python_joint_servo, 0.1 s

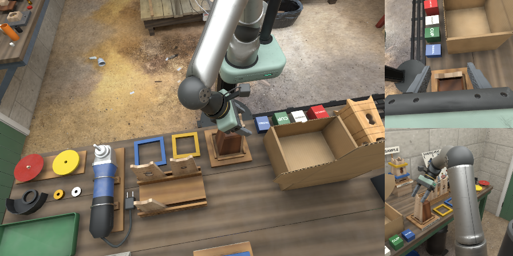R joints 29 28 -4 89 35 89 48, 506 -149 177, 1 65 -76, 100 -1 0, 70. Torso joints 505. Base. Camera 796 -323 712, -48 3 -87, 15 99 -5
arm.servo_j([0.509, 0.483, -0.078, 1.554, 0.616, 1.550, 0.843])
arm.gripper.move(0.070)
torso.move(0.505)
base.move(0.000, 0.000, 0.000)

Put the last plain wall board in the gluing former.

arm.servo_j([0.511, 0.435, -0.096, 1.555, 0.653, 1.548, 0.934])
